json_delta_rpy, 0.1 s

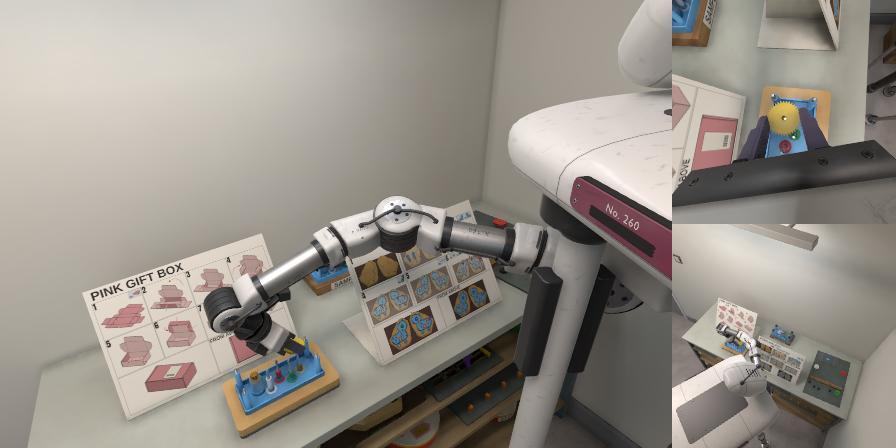R 353 575 110, 39 -40 -83, -69 -72 2, 41. Base. Camera -270 436 730, 89 2 -46, -3 -100 -9

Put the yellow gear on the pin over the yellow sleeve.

{"arm": {"position": {"x": -0.1, "y": 0.0, "z": -2.2}, "rotation": {"roll": 0.3, "pitch": -0.7, "yaw": 0.0}, "grip": 0.29}}
